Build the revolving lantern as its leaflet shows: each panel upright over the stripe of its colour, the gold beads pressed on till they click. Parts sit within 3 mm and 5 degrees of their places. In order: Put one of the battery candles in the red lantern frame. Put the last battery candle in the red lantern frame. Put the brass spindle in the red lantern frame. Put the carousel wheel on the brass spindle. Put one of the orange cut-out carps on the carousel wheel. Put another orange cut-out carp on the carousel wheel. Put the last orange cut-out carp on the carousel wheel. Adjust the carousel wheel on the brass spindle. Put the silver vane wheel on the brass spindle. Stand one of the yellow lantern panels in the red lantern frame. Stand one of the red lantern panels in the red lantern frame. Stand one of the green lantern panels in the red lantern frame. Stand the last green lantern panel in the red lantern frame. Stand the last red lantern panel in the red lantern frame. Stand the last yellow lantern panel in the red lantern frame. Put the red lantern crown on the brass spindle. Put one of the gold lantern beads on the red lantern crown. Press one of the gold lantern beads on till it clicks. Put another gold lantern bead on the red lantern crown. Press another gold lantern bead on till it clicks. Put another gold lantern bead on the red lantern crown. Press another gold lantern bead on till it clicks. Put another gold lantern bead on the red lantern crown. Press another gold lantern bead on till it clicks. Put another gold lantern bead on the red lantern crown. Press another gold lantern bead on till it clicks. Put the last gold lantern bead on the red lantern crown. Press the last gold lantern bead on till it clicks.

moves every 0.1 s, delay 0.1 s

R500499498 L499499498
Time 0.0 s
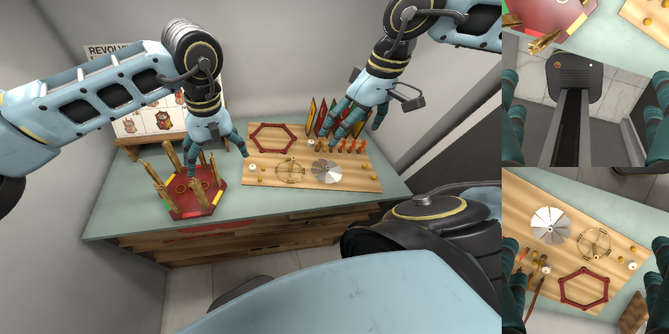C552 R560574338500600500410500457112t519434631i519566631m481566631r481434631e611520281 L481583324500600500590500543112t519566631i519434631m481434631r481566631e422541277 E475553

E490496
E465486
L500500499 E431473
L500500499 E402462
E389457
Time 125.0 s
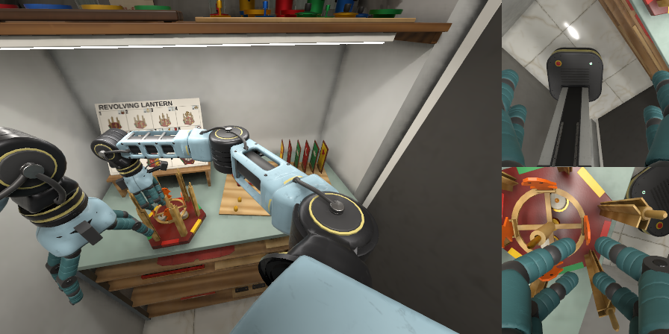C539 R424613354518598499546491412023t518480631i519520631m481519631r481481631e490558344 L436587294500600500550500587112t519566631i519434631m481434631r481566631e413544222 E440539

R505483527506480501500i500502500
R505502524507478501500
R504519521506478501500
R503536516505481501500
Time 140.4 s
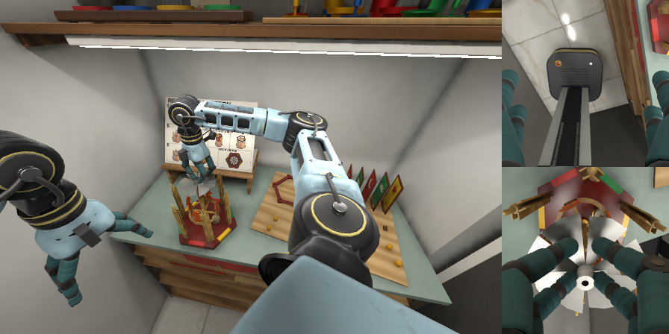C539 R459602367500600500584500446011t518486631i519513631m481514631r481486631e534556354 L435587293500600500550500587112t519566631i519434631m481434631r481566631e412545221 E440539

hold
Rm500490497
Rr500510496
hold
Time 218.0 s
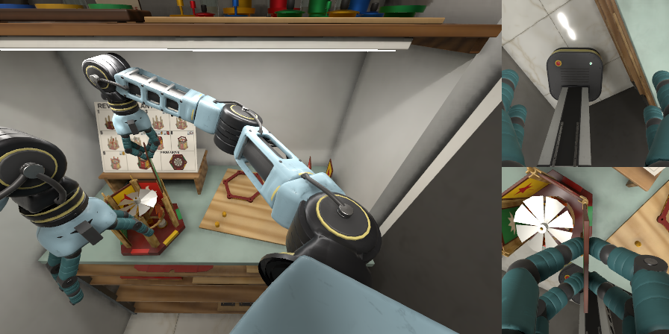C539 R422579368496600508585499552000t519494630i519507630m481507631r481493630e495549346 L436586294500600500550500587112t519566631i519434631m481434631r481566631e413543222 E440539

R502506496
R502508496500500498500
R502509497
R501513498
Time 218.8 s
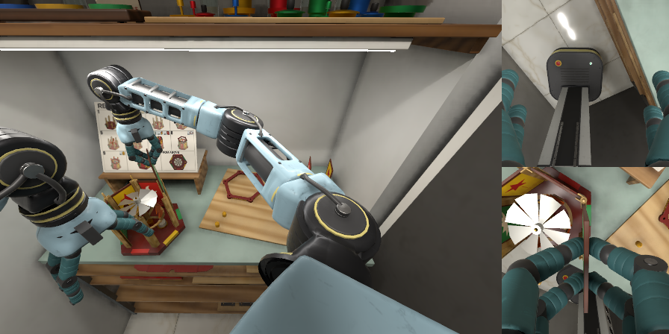C539 R422587367498600508585497552000t519494630i519507630m481507631r481493630e496554347 L436586294500600500550500587112t519566631i519434631m481434631r481566631e413543222 E440539

R501546498
R501547499
R501548498
R501548498t500522488r500535473
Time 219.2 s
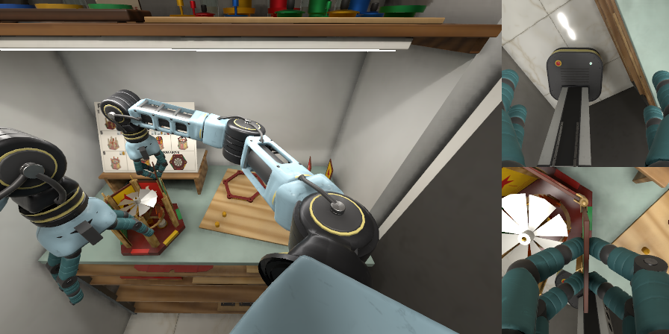C539 R422602367498600508585497552000t519494630i519507630m481507631r481494630e498560348 L436586294500600500550500587112t519566631i519434631m481434631r481566631e413543222 E440539

R501547498
R501541499
R501533498
R501524498
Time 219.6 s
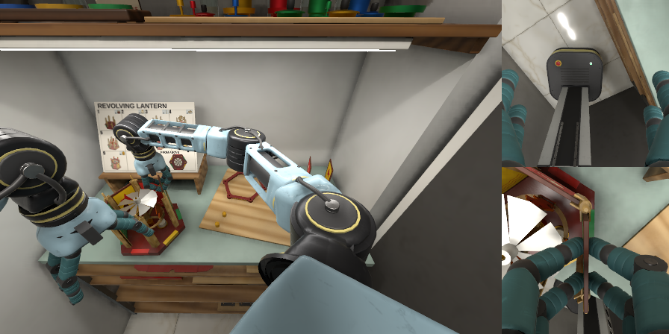C539 R422616367498600508585497552000t519494630i519507630m481507631r481494630e499565348 L436586294500600500550500587112t519566631i519434631m481434631r481566631e413543222 E440539

R501518498
hold
hold
hold
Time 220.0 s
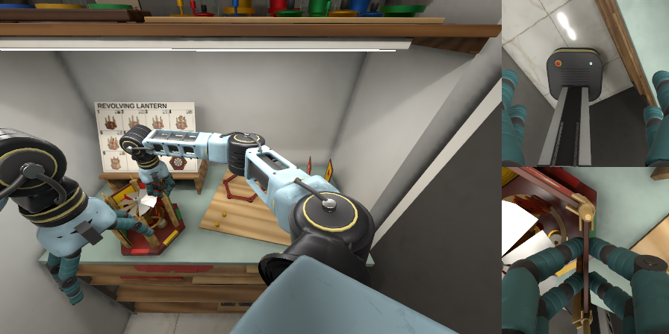C539 R422621367498600508585498552000t519494630i519507630m481507631r481494630e499567348 L436586294500600500550500587112t519566631i519434631m481434631r481566631e413543222 E440539

R501502499
R501502499500500500500
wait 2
Rt500517491i500472482m500471480r500528481
Rt500506497i500490495m500489495r500510495
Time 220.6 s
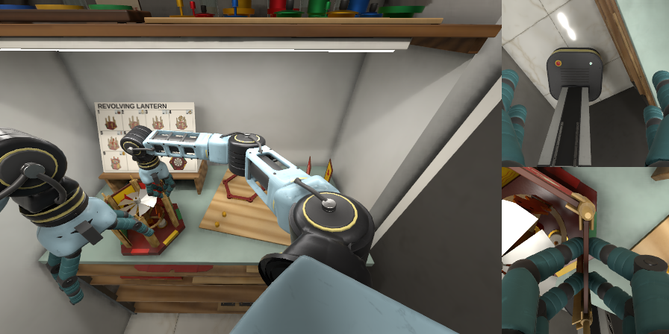C539 R422621367498600508585498552000t519493631i519508630m481507631r481493630e499567349 L436586294500600500550500587112t519566631i519434631m481434631r481566631e413544222 E440539

Rt500499500i500501500m500501500r500499500
Rt500497500i500503500m500503500r500497500
Rt500495500i500505500m500505500r500495500
Rt500494500i500505500m500505500r500495500
L501499498
Ri500502500
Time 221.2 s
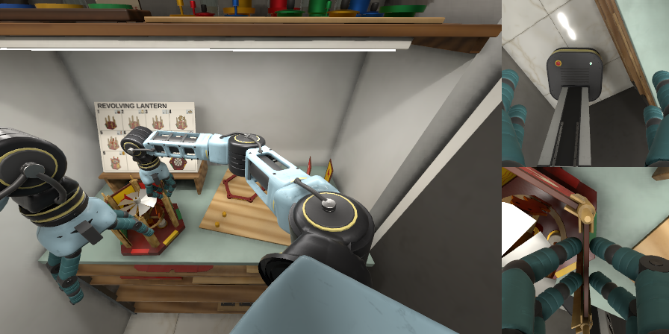C539 R422622367498600508585498552009t519487631i519513631m481513631r481488631e499567348 L436586294500600500550500587112t519566631i519434631m481434631r481566631e413543222 E440539

R501497498
R501490499
R500481499
R500469499
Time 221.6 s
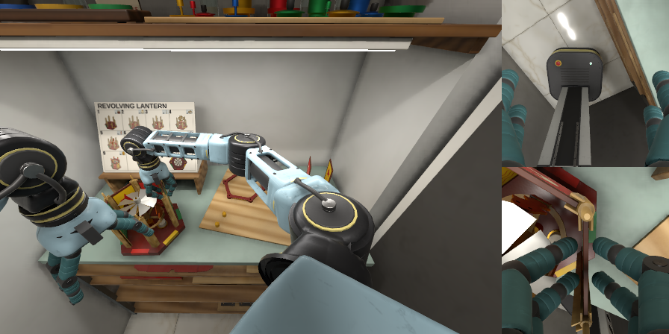C539 R423621367498600508585498552012t519486631i519514631m481514631r481486631e499566348 L436586294500600500550500587112t519566631i519434631m481434631r481566631e413543222 E440539

R500462498
R501462498
R501468498
R500479498
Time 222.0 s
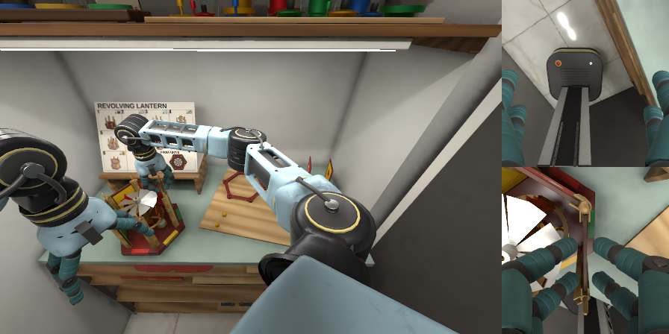C539 R422610367498600508585498552012t519486631i519514631m481514631r481486631e499562349 L436586294500600500550500587112t519566631i519434631m481434631r481566631e413543222 E440539

hold
hold
hold
hold
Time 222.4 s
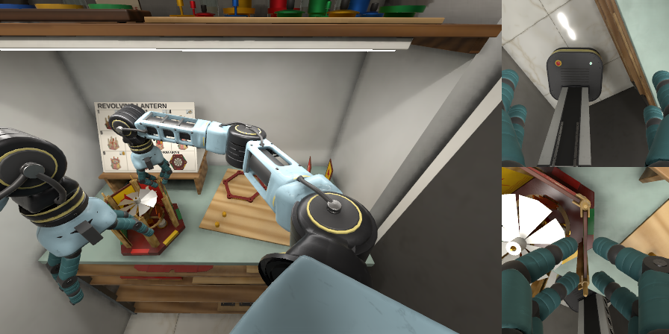C539 R422607367498600508585498552012t519486631i519514631m481514631r481486631e499561348 L436586294500600500550500587112t519566631i519434631m481434631r481566631e413543222 E440539

hold
Re499491500
Re501481501
Re501473501 Le500499500
Re500469499
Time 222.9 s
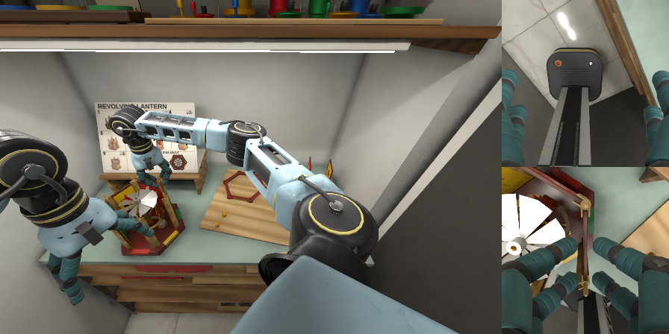C539 R422608367498600508585498553012t519486631i519514631m481514631r481486631e499558349 L436587294500600500550500587112t519566631i519434631m481434631r481566631e413544222 E440539

Re498470498
Re497470496 Le500504502
R501498499e496469494
Re495471493
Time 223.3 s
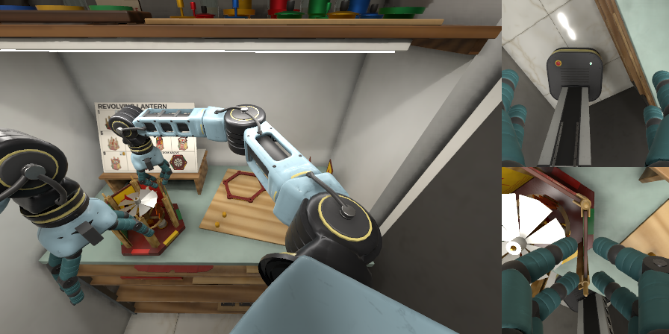C539 R422608367498600508585497553012t519486631i519514631m481514631r481486631e499548348 L436587294500600500550500587112t519566631i519434631m481434631r481566631e413544222 E440539

hold
Re496486495
hold
hold
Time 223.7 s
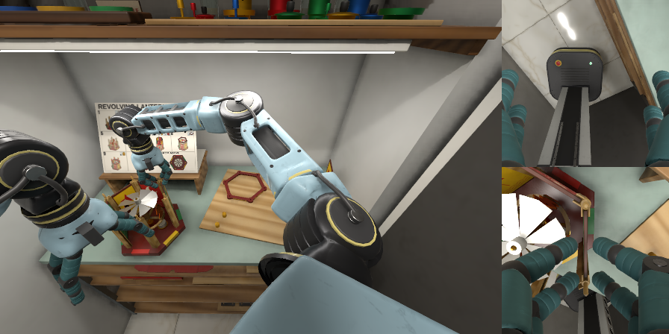C539 R422607367498600508585498552012t519486631i519514631m481514631r481486631e498542347 L436587294500600500550500587112t519566631i519434631m481434631r481566631e413545222 E440539

hold
hold
hold
R511500501500501500500
R523500505500503500500
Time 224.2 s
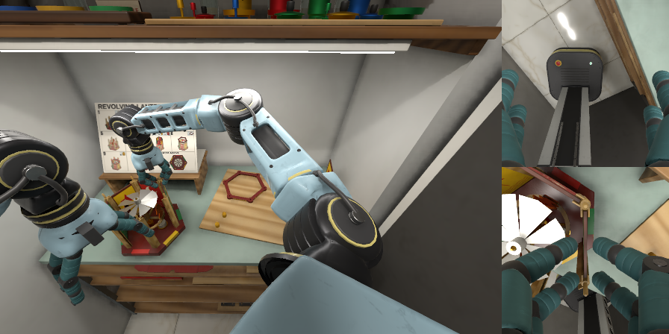C539 R423607367498600508585498552012t519486631i519514631m481514631r481486631e499542347 L436587294500600500550500587112t519566631i519434631m481434631r481566631e413545222 E440539

R541501511500506500500
R554502515500508500500t500497500i500503500m500503500r500496500
R565503518500510500500
R571503519500511500500m500503500
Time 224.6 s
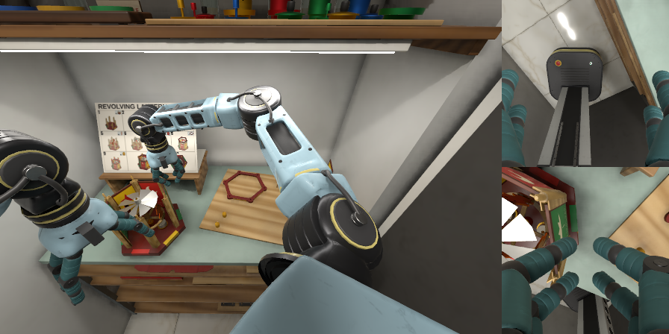C539 R437608372498600508589498546016t519484631i519516631m481516631r481484631e513542352 L436587294500600500550500587112t519566631i519434631m481434631r481566631e413545222 E440539

R574504520500511499500
R576504520500511499500
R576504521500511499500
R576504521500512499500
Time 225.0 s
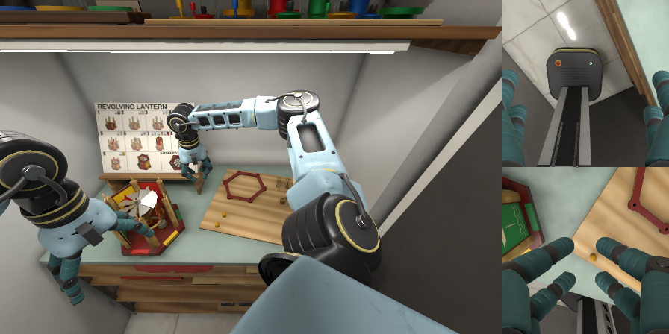C539 R460610379499600509594498535018t519483631i519517631m481517631r481482631e534546354 L436587294500600500550500587112t519566631i519434631m481434631r481566631e413545222 E440539

R576504521500512499500
R577504521500512498500
R577504521500512498500
R577504521500511498500
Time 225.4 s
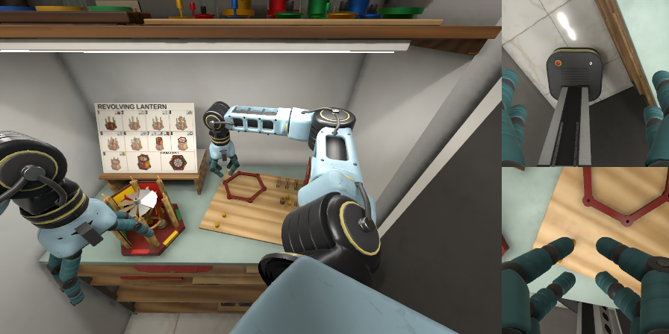C539 R483611386500600509597498523018t519483631i519517631m481517631r481482631e553555350 L436587294500600500550500587112t519566631i519434631m481434631r481566631e412545222 E440539

R577504521500511499500
R577504521500511499500
R577504521500512499500
R577504522500512498500
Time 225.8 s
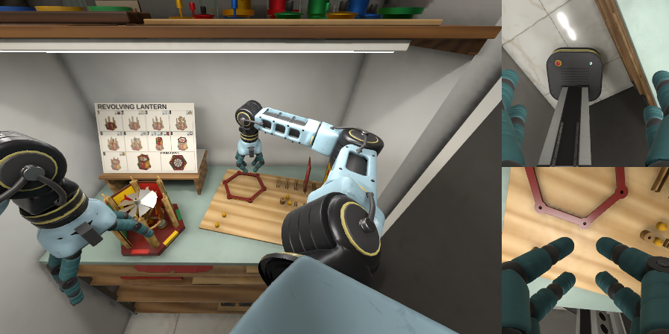C539 R506612393500600508599499512018t519483631i519517631m481517631r481482631e567564342 L436587294500600500550500587112t519566631i519434631m481434631r481566631e412545222 E440539

R577504522500512498500e524519477
R577504522500512498500e520516479
R577504521500512499500e516514482
R577503521500512499500e513510484
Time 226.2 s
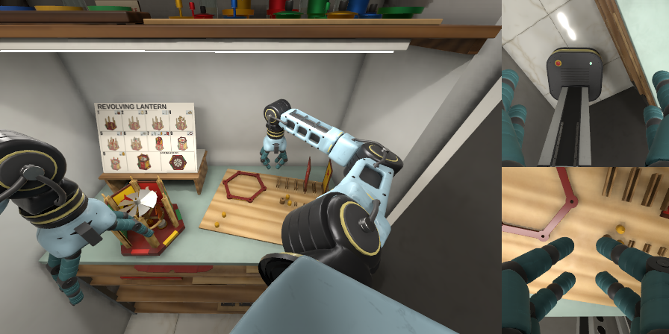C539 R529614400502600508600498499018t519483631i519517631m481517631r481482631e574570335 L436587294500600500550500587112t519566631i519434631m481434631r481566631e412545222 E440539

R578503521501512499500e510506488
R577504521501511499500e507503492
R574504520501511499500e504500496
R569504519501510499500e501498500
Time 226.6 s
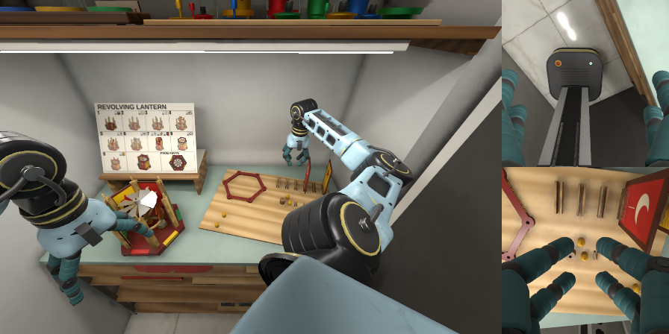C539 R555615408503600507599498486018t519483631i519517631m481517631r481482631e576572332 L436587294500600500550500587112t519566631i519434631m481434631r481566631e412545222 E440539

R556505515500508498500
R542506511501506498500
R526504506501504498500
hold
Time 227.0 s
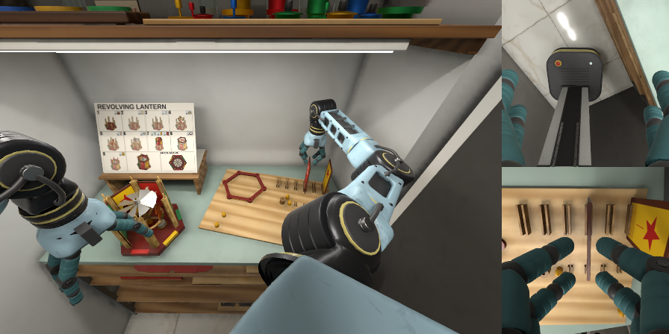C539 R567617412504600507598497480018t519483631i519517631m481517631r481482631e576571332 L435587294500600500550500587112t519566631i519434631m481434631r481566631e412545222 E440539

hold
hold
R501499499500500500500
hold
hold
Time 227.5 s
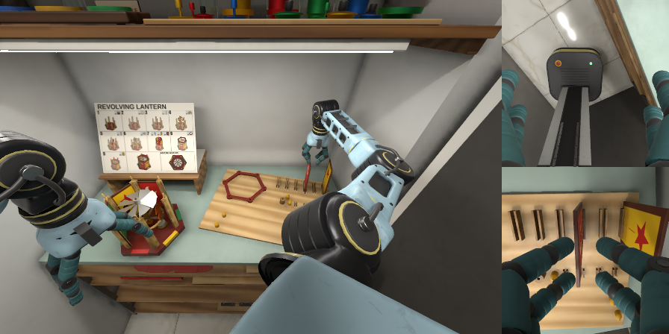C539 R568617412505600507598497479018t519483631i519517631m481517631r481482631e576570333 L435587294500600500550500587112t519566631i519434631m481434631r481566631e412545222 E440539

hold
R498503499
R495508500
R494513501
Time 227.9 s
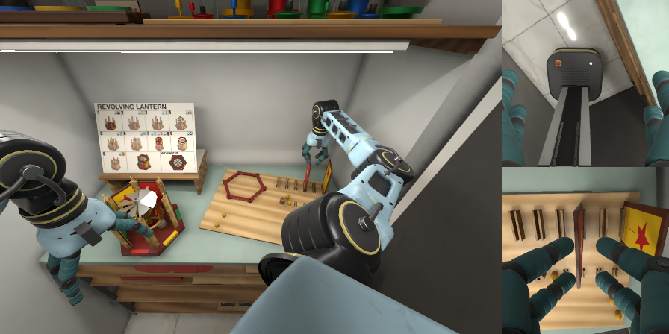C539 R568618413505600507598497479018t519483631i519517631m481517631r481482631e576570333 L436587294500600500550500587112t519566631i519434631m481434631r481566631e412545222 E440539

R495516501
R497517500
R499517499
R500512499
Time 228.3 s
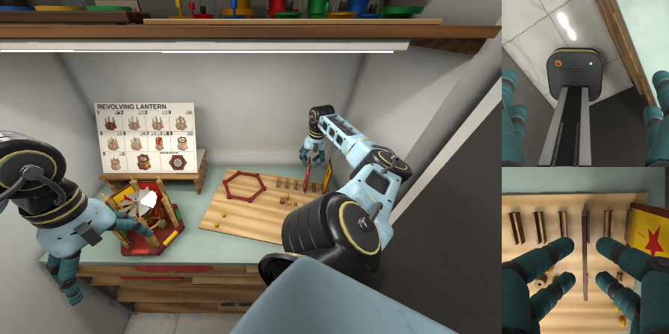C539 R566624413505600507598497479018t519483631i519517631m481517631r481482631e575571333 L436587294500600500550500587112t519566631i519434631m481434631r481566631e412545222 E440539

hold
hold
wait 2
Rt500504500i500496500m500495500r500504500
hold
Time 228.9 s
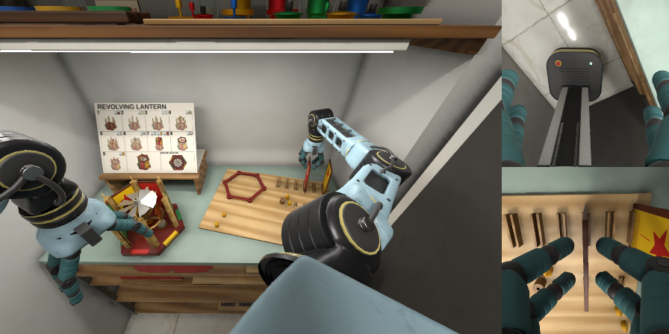C539 R566626413505600507598497479018t519483631i519517631m481517631r481482631e575571333 L436587294500600500550500587112t519566631i519434631m481434631r481566631e412545222 E440539

Rt500504500m500495500r500504500
Rt500504500i500496500m500494500r500504500
Rt500504500i500496500m500495500r500504500
Rt500504500i500496500m500495499r500504500
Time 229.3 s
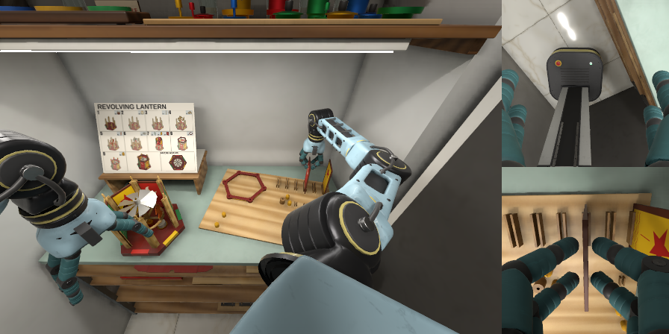C539 R566626413505600507598497479008t519488631i519512631m481511631r481487631e575571333 L436587294500600500550500587112t519566631i519434631m481434631r481566631e412545222 E440539

Rt500504500i500496500m500494499r500504500
Rt500504500i500496500m500495500r500504500
Rt500499500i500496500m500499500r500504500
Rt500501500i500499500m500498499r500501500
Rt500511495i500485493m500483491r500515493
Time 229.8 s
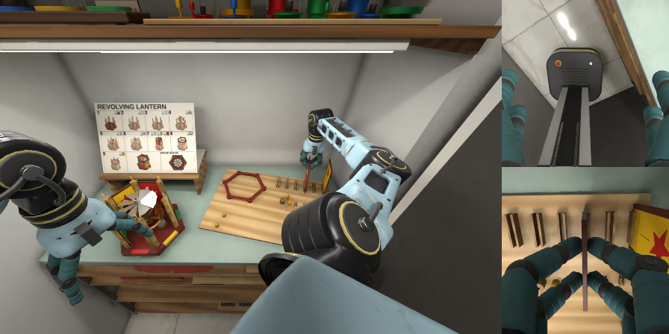C539 R566625413505600507598497479002t519490631i519508631m481509632r481491632e575571333 L436587294500600500550500587112t519566631i519434631m481434631r481566631e412545222 E440539

Rt500521488i500473482m500470480r500528482
Rt500526483i500465473m500463471r500536472
Rm500464472r500535473
R500495498t500524485i500466474r500534474
R500489498
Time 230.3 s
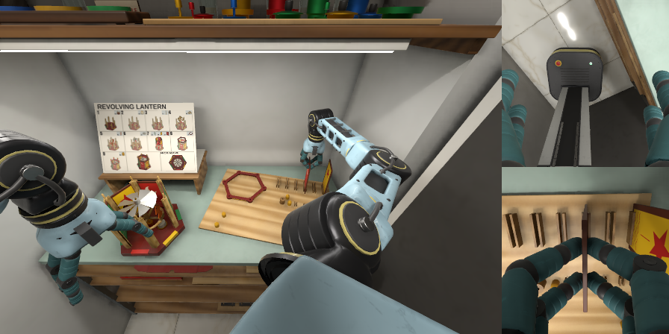C539 R566626413505600507598497479000t519493630i519507630m481506631r481493630e575571333 L435587294500600500550500587112t519566631i519434631m481434631r481566631e412545222 E440539

R500480498e499500500
R500471498e498498502
R501459498e497495505
R500447498e496490507
